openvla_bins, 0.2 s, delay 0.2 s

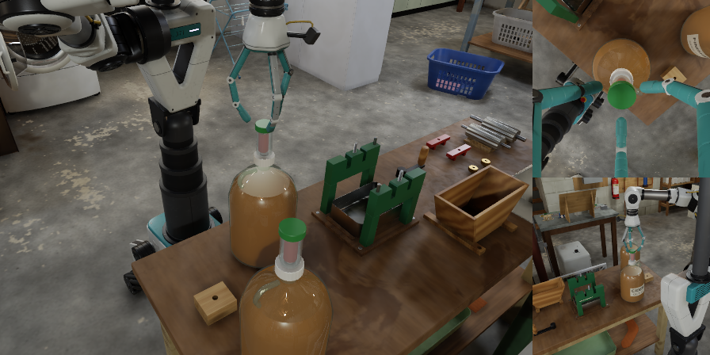R -3 -118 829, -2 81 59, -66 43 -62, 55, tips 0 -34 199, 29 18 199, -29 17 199. Camera 750, 2 -81 -59

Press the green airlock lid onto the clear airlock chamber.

129 108 113 128 128 128 95 128 128 128 128 128 128 128 128 128
